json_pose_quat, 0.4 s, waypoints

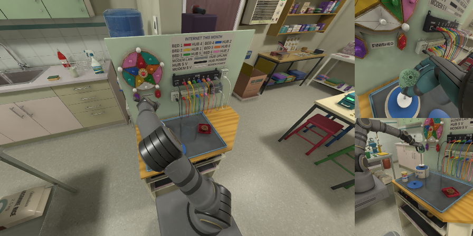R 629 104 270, 45 27 -85, 51 -86 0, 32, tips 13 8 104, 13 69 106, 6 37 53. Base. Head -18 44. Camera 18 134 765, 68 -22 -69, -31 -95 0
{"arm": {"position": [0.629, 0.104, 0.270], "rotation": [0.072, -0.928, -0.252, -0.264], "gripper": 0.032, "thumb": [0.013, 0.008, 0.104], "index": [0.013, 0.069, 0.106], "middle": [0.006, 0.037, 0.053]}, "base": [0.000, 0.000, 0.000], "head": [-0.315, 0.768]}

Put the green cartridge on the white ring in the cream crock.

{"arm": {"position": [0.629, 0.104, 0.203], "gripper": 0.017, "thumb": [0.013, 0.020, 0.103], "index": [0.013, 0.058, 0.104]}, "head": [-0.313, 0.768]}
